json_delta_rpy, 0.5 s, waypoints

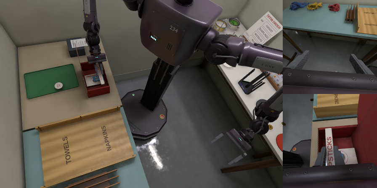R 263 -284 120, 36 56 -75, 84 -54 0, 20. L 259 538 246, 77 -24 -59, -38 -92 -12, 110. Base. Camera 706 216 1077, -46 -19 -87, -60 79 15

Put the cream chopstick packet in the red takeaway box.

{"right": {"position": {"x": -0.9, "y": -1.9, "z": -18.3}, "rotation": {"roll": 0.2, "pitch": -0.4, "yaw": -0.5}, "grip": 0.00}, "left": {"position": {"x": -0.1, "y": -0.1, "z": 0.0}, "rotation": {"roll": 0.0, "pitch": -0.1, "yaw": 0.0}}}
